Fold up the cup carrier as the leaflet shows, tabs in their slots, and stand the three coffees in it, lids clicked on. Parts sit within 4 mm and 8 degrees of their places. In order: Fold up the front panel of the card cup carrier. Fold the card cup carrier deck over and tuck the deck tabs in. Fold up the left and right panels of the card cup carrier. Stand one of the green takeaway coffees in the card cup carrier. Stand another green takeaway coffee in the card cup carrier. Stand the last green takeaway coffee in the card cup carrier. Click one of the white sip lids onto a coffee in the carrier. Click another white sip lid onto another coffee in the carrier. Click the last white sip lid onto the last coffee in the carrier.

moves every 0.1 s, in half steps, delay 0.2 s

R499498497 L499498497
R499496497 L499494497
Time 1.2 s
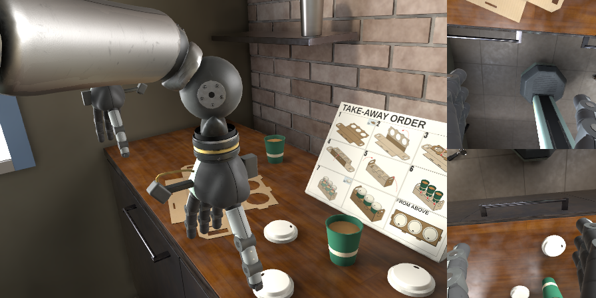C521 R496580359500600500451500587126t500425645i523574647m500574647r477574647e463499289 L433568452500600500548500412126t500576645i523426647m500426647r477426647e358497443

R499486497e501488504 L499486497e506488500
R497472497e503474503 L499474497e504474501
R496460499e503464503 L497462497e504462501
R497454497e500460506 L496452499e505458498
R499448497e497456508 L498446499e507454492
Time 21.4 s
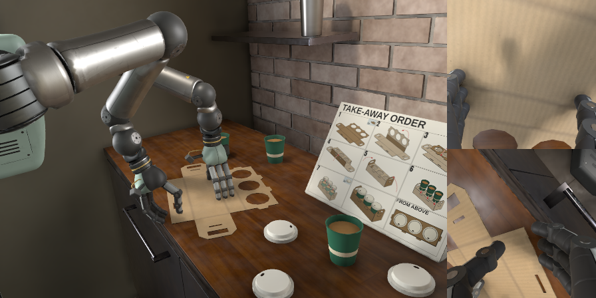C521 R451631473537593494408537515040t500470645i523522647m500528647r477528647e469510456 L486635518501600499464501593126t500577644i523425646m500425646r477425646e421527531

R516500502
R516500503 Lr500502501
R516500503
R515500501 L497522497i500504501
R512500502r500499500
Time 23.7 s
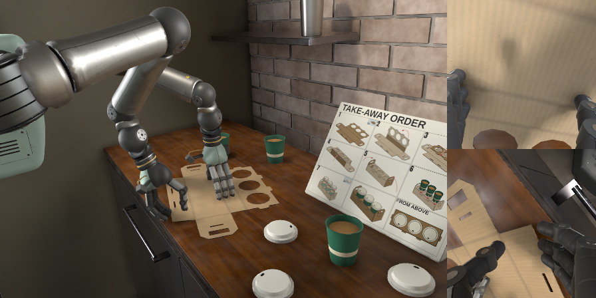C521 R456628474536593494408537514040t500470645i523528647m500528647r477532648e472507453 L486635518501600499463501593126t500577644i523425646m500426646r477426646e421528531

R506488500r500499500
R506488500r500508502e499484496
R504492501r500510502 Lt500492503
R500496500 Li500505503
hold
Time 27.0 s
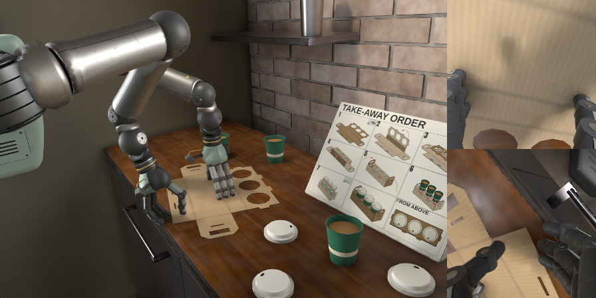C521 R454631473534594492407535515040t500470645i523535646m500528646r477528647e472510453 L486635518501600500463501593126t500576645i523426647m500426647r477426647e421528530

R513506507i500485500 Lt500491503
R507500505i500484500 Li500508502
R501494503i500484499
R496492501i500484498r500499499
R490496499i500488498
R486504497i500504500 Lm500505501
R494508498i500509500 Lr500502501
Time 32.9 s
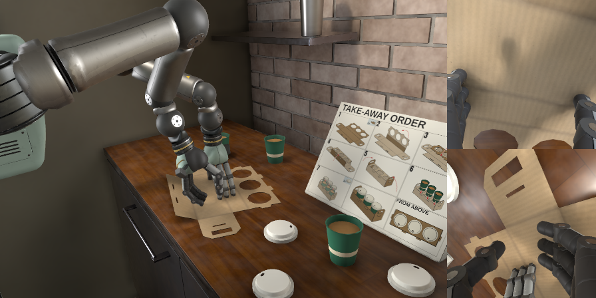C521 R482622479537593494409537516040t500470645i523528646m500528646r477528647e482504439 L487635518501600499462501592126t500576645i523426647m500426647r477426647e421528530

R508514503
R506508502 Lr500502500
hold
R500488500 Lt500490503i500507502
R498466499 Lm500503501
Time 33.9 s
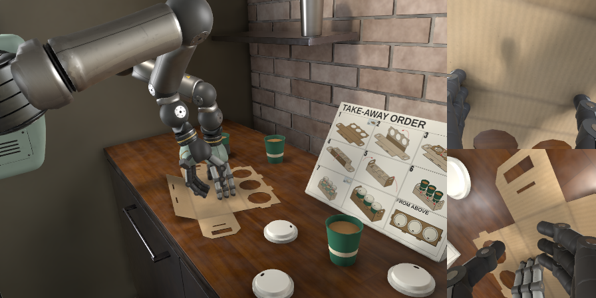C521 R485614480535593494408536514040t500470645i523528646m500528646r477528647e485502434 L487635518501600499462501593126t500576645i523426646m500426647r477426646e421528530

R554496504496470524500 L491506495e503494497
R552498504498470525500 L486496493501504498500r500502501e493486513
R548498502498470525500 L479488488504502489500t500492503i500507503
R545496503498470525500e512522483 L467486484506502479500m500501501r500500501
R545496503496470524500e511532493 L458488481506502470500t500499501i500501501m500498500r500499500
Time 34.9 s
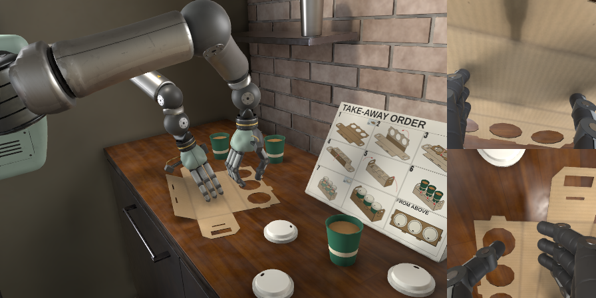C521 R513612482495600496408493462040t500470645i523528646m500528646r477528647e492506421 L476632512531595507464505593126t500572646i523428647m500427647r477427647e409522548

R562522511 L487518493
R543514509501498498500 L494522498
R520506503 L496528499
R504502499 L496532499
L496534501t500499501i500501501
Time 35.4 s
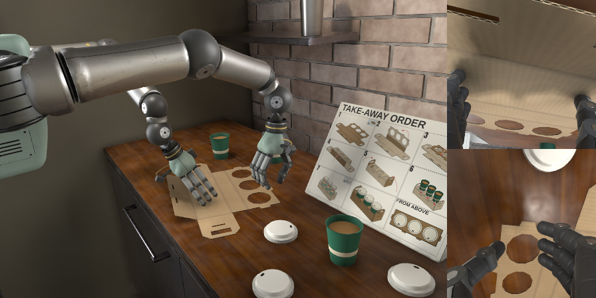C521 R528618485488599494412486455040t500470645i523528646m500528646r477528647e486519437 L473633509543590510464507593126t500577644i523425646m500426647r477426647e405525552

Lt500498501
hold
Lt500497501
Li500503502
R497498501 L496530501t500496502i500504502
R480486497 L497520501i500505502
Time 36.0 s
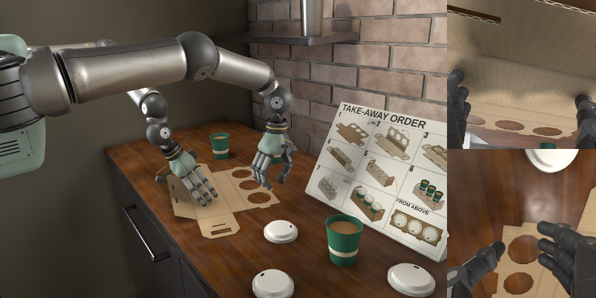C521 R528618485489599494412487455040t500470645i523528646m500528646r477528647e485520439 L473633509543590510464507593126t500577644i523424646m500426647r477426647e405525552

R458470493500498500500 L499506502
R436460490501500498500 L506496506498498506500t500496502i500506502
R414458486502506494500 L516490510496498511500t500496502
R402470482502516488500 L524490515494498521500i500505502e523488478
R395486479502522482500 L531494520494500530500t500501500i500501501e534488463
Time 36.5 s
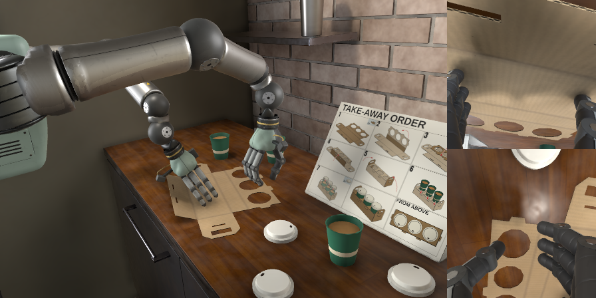C521 R520613484490599494412488455040t500470645i523528646m500528646r477528647e490512429 L474633510540591510463506593126t500576645i523425646m500426647r477426647e405525551

R394498481503526480500e509486463 L537496522492500533500t500502499i500498499
R393502483504528478500 L538500524492500535500i500497499
R395504484504528478500 L534502523490500535500
R395504484503528480500e486482533 L529506519491500531500
R398502483501528479500e475472557 L519510511496500518500
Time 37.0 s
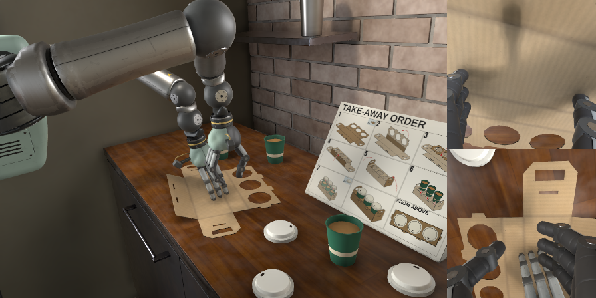C521 R494608480507600498404506473040t500470645i523528646m500528646r477528647e494506414 L482632515515599504462502592126t500575646i523427647m500426647r477426647e414523541

R398500483502528477500e461466580 L505518504
R395502484504530478500e445462595 L497522503
R398502487504530478500e427464608 L495528502
R419504490502526482500e420468599 L495530502
R439502493501520485500e427476580
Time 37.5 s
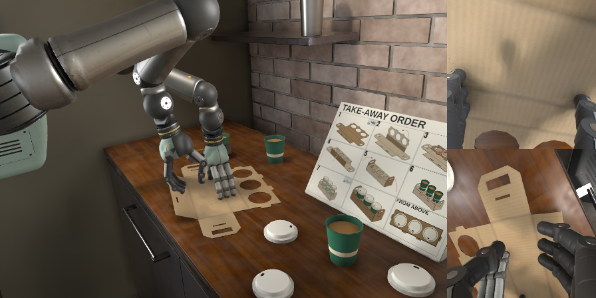C521 R467609475527596498404527499040t500470645i523528646m500528646r477528647e485498431 L487635518500600499462501593126t500576645i523425647m500426646r477426647e421527530

R468502495501512492500 Lr500501500
Lt500499500i500502500
Lm500501501
R503500499
R500502500 Lt500498501i500501500m500501500
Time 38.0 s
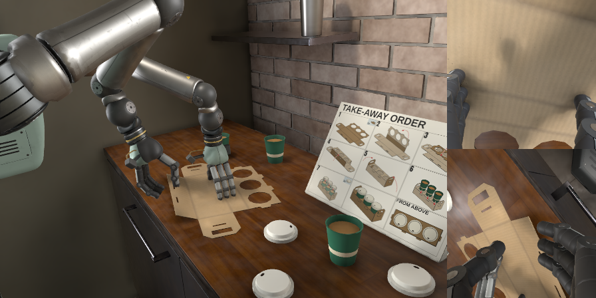C521 R453610473537593495408538514040t500470645i523528646m500528646r477528647e471493448 L487635518501600499462501593126t500576645i523425646m500425646r477425646e422528529

R502518501 Lt500493503i500503501m500504501r500503501
R506538502 Lt500490504i500506502m500506502r500505502
R508552503 Lt500492504i500505503m500504502r500504502
R506556500 Lt500494503i500504502r500503502
R506548500 Lt500495502i500503501m500503501r500503501
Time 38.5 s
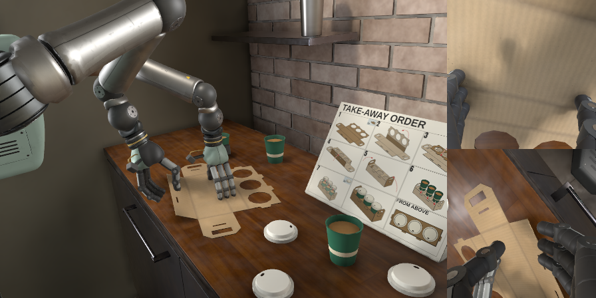C521 R453614473537593495408537514040t500470645i523528646m500528646r477528647e471497449 L487635518501600499462501593126t500577644i523425645m500425646r477425646e422528529

R506538502 Lt500493503i500504502m500504502r500504502
R509526503 Lt500492503i500505502
R514518503 Lt500493503i500504502
R520510505 Lt500492503
R522502504e505494493 Lt500493503r500504501
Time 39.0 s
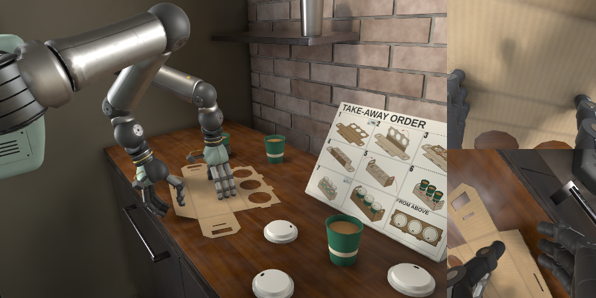C521 R455625473537593494408537514040t500470645i523528646m500528646r477528647e472506452 L487635518501600499462501593126t500576645i523425646m500425646r477425647e422527529

R526486505
R529470508
R529468508
R524476504r500496499 Lt500494502
R523480506500500500500 Lt500495502m500503501r500503501
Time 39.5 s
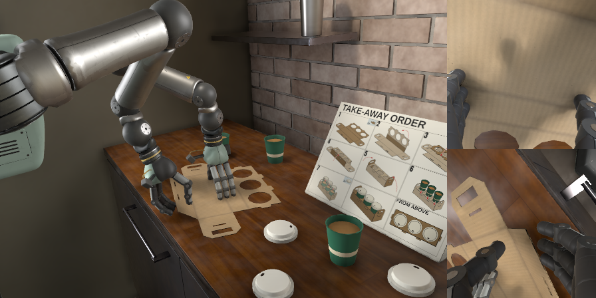C521 R460624475537593495408537514040t500470645i523528646m500528646r477531647e474503449 L487635518501600499462501593126t500576645i523425646m500425646r477426646e422528529

R527482508r500494499 Li500503501
R531484507
R533486508r500493499
R533490508r500492498 Lt500494503i500504502
R533496508 Lt500493503m500504502r500504502
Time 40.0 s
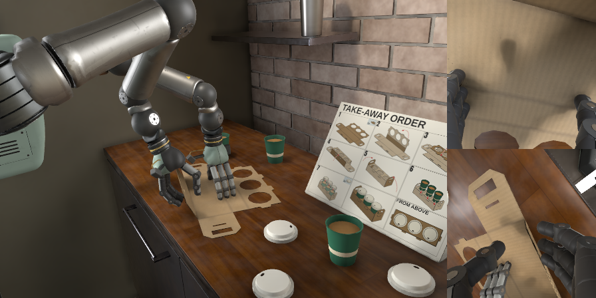C521 R467618476537593495408537513040t500470645i523528646m500528646r477532647e477499444 L487635518501600499462501593126t500576644i523425646m500425646r477426646e422528529

R533500508r500491498 Lt500492503
R531502507 Lt500493503
R531506507r500492499 Lt500494502r500503501
R531510507r500492499e517526487
R530514506e520530486 Lt500495502m500503501
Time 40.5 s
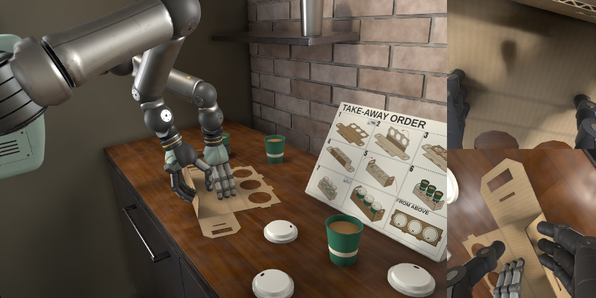C521 R475617478537593494408537513040t500470645i523528646m500528646r477529646e479498440 L487635518501600499462501593126t500576645i523425646m500425646r477426646e422528529

R528518506 Lt500494502m500504501
R524518504 Lt500495502i500503501m500503501
R521520506r500496499 Lt500496502r500502501
R518520504 Lm500502501
R516518503r500498500e507526498 Lt500497502i500502501
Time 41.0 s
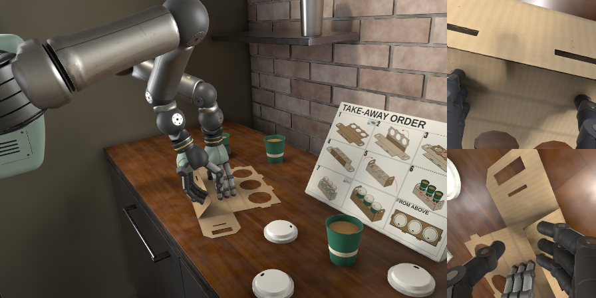C521 R483621480537593495408537514040t500470645i523528646m500528646r477525646e483503438 L487635518501600499462501593126t500577644i523425646m500425646r477426646e422527529

R511516504r500499500e511528493 Lr500501501
R508514503r500500501e508526496 Lt500494502i500503501m500503501r500503501
Rr500501500e506516496 Lt500492503i500505502m500504502r500504502
R502502501r500502500
R500482500r500503500 Lt500490504i500506502m500506502r500506502
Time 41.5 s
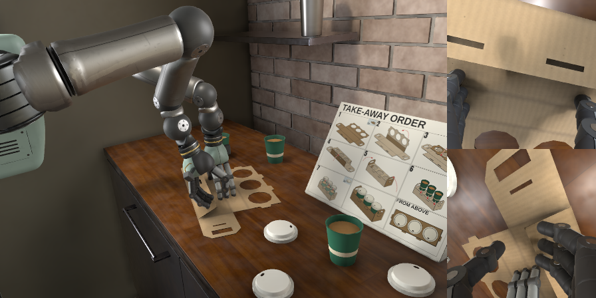C521 R486625481537593495408537514040t500470645i523528646m500528646r477524646e485509437 L487635518501600499462501593126t500576645i523425646m500425646r477425646e422527529

R500458500r500504501 Lt500489504
R500444500499498502500 Lt500490504
R506440502499496504500r500503501 Lt500491504i500505502m500504502r500504502
R522458504496486511500r500501500 Lt500493503i500504502r500503502
R541478504495476520500 Lt500495502i500503501m500503501r500503501
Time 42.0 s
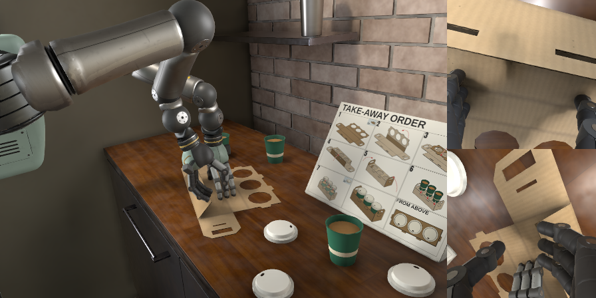C521 R486618480536593495408537513040t500470645i523528647m500528646r477527646e486505434 L487635518501600499462501593126t500577644i523425646m500426646r477426646e422527530

R554492504496472524500e519490452 L496516501t500496502m500502501r500502501
R556498505497472527500e516498461 L494500500t500494502i500504502m500503501r500503501
R553500506498470525500e512504472 L486492497502498494500r500503501
R549498505498470523500e513518481 L477486492505498485500t500496502i500502501r500502501
R547494506496470524500e512528490 L466486483507500475500t500499501
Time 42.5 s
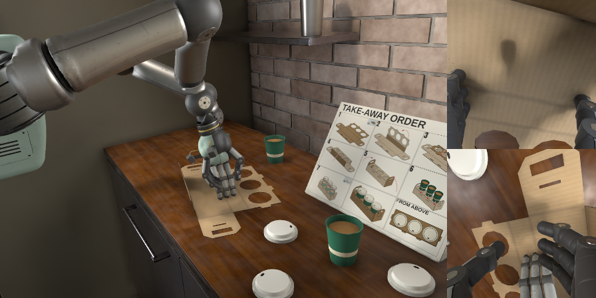C521 R497612482521598497402520493040t500470645i523528647m500528646r477528646e490500423 L487634518500600499462501593126t500576645i523426646m500426646r477426647e421527530

R545496503496470524500e506530508 L457490476508500467500t500504498i500498499m500498499r500498499
R554502504496470522500e499536527 L456494476509500463500t500503498
R561506509496472522500e490540547 L459496477509500463500
R564514510498476518500e480548567 L465500479507500469500m500499500
R569520514499482515500e468552584 L470504483505500474500t500501500
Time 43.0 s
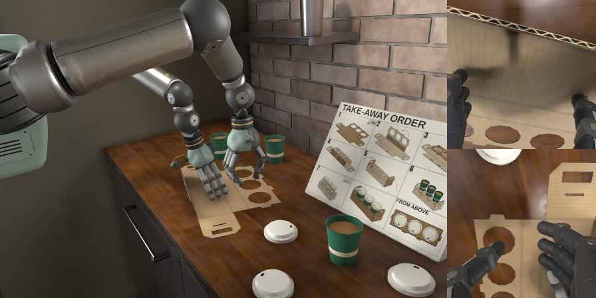C521 R511612483499600496406498465040t500470645i523528647m500528646r477528646e492506421 L479632513524597506462503592126t500574645i523427647m500427647r477427647e411522546

R566520513500490506500e459566585 L479510488503500484500
R557518514500496500500e455582584 L489518494500500494500
R535514508501498498500e460568560 L497522497
R515504505 L496528499
R504498499 L496532501
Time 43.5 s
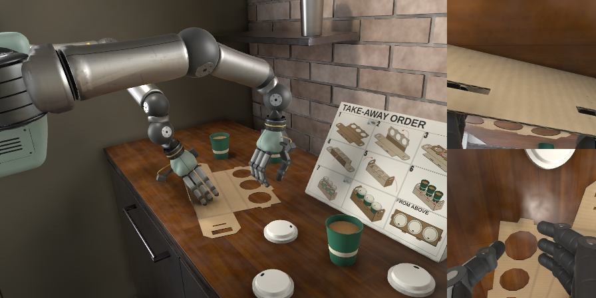C521 R528617487487599493413486453040t500470645i523528647m500528646r477528646e484520441 L474633510543590510463507593126t500577644i523426646m500425646r477426646e405524551

L496532501499502502500t500498501i500501501
Lt500497501
hold
Lt500496502i500503502
R498512499
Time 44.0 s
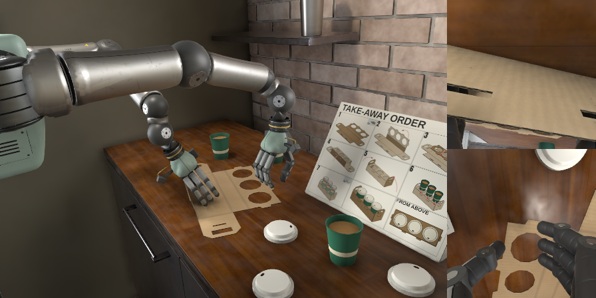C521 R530618487488599494413487452040t500470645i523528647m500528646r477528646e481525444 L474633509543589511463507593126t500578644i523424646m500426646r477426646e405525551

R498534499 L494530500t500495502i500504502
R500552500500502500500 Lt500495502
R500556500 Li500505502
R498548499 Lt500494503
R498534499501500498500e488536509 Li500506502
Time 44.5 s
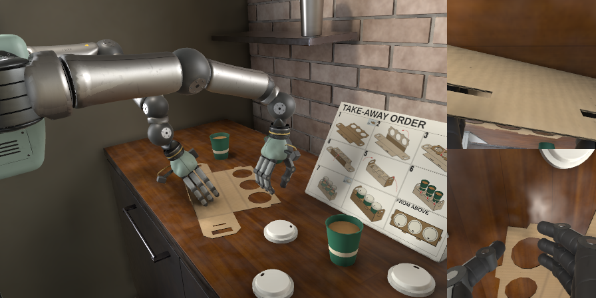C521 R530625487488599494413486453040t500470645i523528647m500528646r477528646e480530445 L474633510543590511463507593126t500578644i523424646m500426646r477426646e405525551

R496524499e487532506 Lt500493503
R494518498e489526507 Li500506502
R492512497e495514502 Lt500492503i500507502
R487506495e501504498 Li500507503
R479508493e510494489 Li500508503
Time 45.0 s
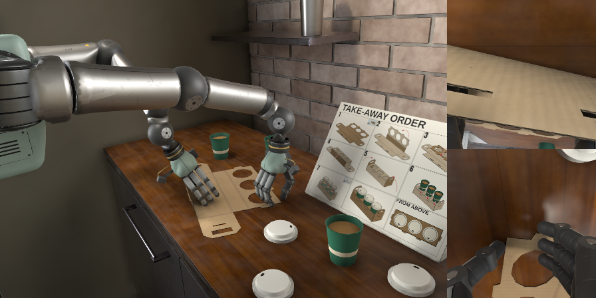C521 R530634487489599494413487453040t500470645i523528647m500528646r477528646e477539447 L474633509543590511463507593126t500578644i523424646m500426646r477426646e406525551

R476508491e520486480 Lt500491503
R477506492 Li500509503
Lt500490504i500510504
Rt500502500
hold
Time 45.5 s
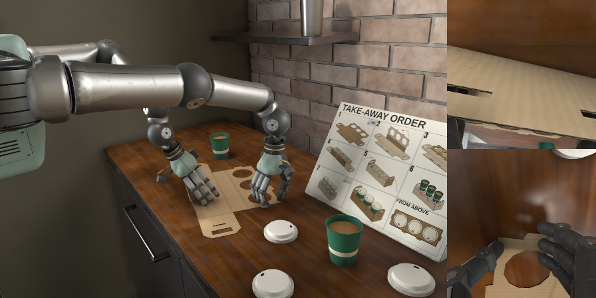C521 R527634487490599495412489453041t500469645i523528647m500528646r477528646e481536443 L474633510543590511463507593126t500578644i523423645m500426646r477426646e406525551

Rt500503500 Lt500489504i500511504
hold
Rt500504500 Lt500489505i500512505
R489506496 Lt500488505i500513505
R485506495t500505500
R483506494 Li500514505
R485506495499500504500 Lt500487505
Rt500508499
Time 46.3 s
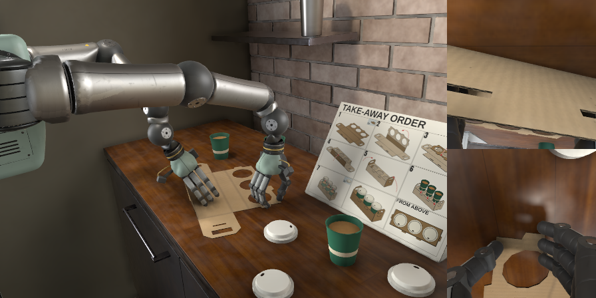C521 R526634487490599495412489453043t500467645i523528647m500528646r477528646e482535442 L474633510543590511463507593126t500577644i523424646m500426646r477426646e406525551

Rt500509498 Li500515505
Rt500510498 Lt500486505
Rt500511498 Li500516506
Rt500512498
R489506496t500512498 Lt500485505i500517506
R491504497t500513497 L496530501
R491500497t500514497 Li500518505
R491496497 Lt500484505
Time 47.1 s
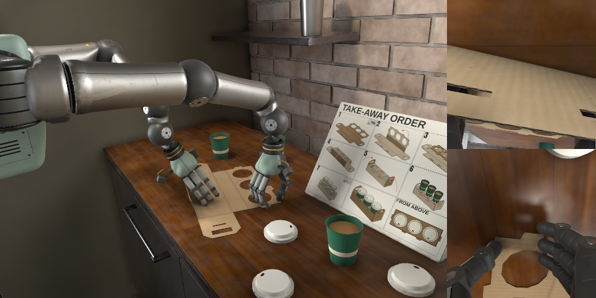C521 R526633486490599495412489454044t500467646i523528647m500528646r477528646e483534441 L474633510543590511463507593126t500577644i523424646m500426646r477426646e405525551

R491490497t500514497 Li500519506
R489484496t500515497 Li500520506
R487480495
R485478495t500515496 Lt500483505i500521506
R482474496t500516496
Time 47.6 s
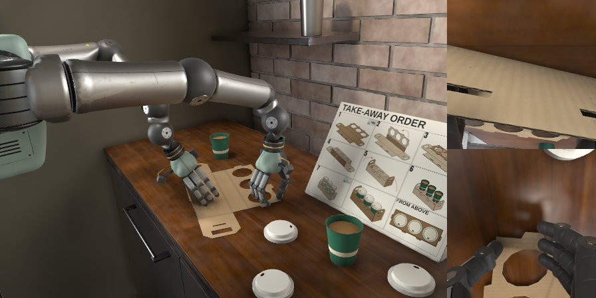C521 R526631486490599495412489454043t500468645i523528647m500528646r477528646e483533441 L474633510543590511463506593126t500577644i523423645m500426646r477426646e406525551

R479472494 Li500522506
R472470494t500517496 Lt500482506
R469470493 Li500523507
R464474494 Lt500481506
R462476493498498506500t500518495e506472483 Lt500481507i500524507
